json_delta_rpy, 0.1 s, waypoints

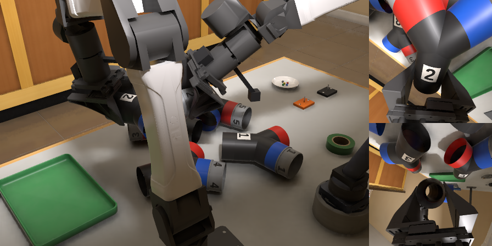R 314 136 128, 36 66 -66, -93 22 -29, 59. L 372 254 120, 2 -22 -98, -58 80 -19, 61. Camera -314 537 545, 72 -45 -53, -53 -85 0

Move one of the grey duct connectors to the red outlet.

{"right": {"position": {"x": 1.9, "y": 5.6, "z": -0.3}, "rotation": {"roll": 0.6, "pitch": 0.0, "yaw": -0.1}, "grip": 0.65}, "left": {"position": {"x": -0.7, "y": -1.2, "z": 0.5}, "rotation": {"roll": -0.1, "pitch": -0.1, "yaw": -0.1}, "grip": 0.68}}
